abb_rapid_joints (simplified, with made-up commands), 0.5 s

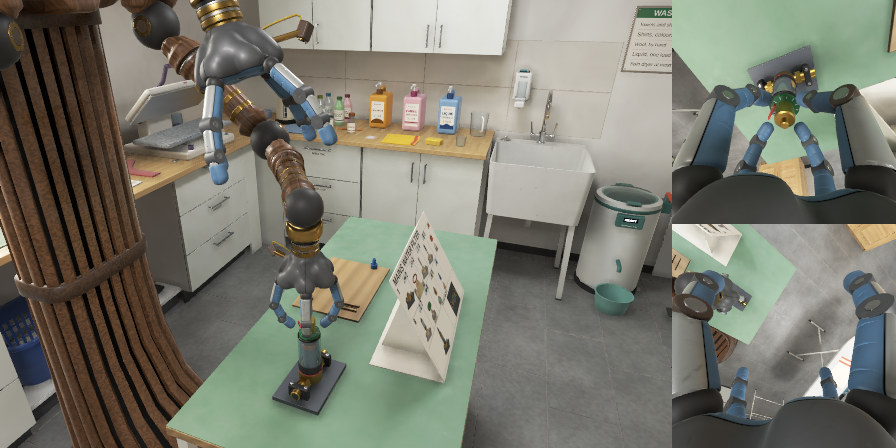R joints 60 108 -86 113 90 -76 155, 713 -292 647, 34 -3 -94, -16 -99 -3, 195, tips 0 -110 179, 109 0 179, 0 109 179, -109 0 179. L joints 4 48 -69 69 44 -90 -10, 680 -109 190, 0 0 -100, -39 92 0, 54, tips 0 37 179, 37 0 178, 0 -37 178, -37 0 179. Torso joints 675. Base. Camera 1048 -891 847, -32 84 -43, 94 35 0
T_ROB_R: MoveAbsJ [59.7,107.6,-86.4,112.9,90.1,-76.1,155.3], v10, fine, tool0;
T_ROB_R: g_MoveTo 195.4;
T_ROB_R: Set_thumb [0.0,-109.6,178.9];
T_ROB_R: Set_index [109.4,0.0,179.0];
T_ROB_R: Set_middle [0.0,109.4,179.0];
T_ROB_R: Set_ring [-109.4,0.0,179.0];
T_ROB_L: MoveAbsJ [3.6,48.1,-69.1,68.5,44.1,-90.0,-10.5], v10, fine, tool0;
T_ROB_L: g_MoveTo 54.4;
T_ROB_L: Set_thumb [0.0,36.9,179.0];
T_ROB_L: Set_index [37.2,-0.1,178.4];
T_ROB_L: Set_middle [0.3,-37.2,178.5];
T_ROB_L: Set_ring [-37.3,-0.1,178.8];
Set_torso [674.6];
Set_base [0.0,0.0,0.0];

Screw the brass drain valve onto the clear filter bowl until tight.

T_ROB_L: MoveAbsJ [-0.1,43.3,-58.1,68.5,35.2,-93.9,43.7], v100, fine, tool0;
T_ROB_L: g_MoveTo 54.6;
T_ROB_L: Set_index [38.2,0.0,178.4];
T_ROB_L: Set_middle [-0.1,-36.6,178.8];
T_ROB_L: Set_ring [-37.2,-0.1,178.9];
Set_base [0.0,0.1,0.0];
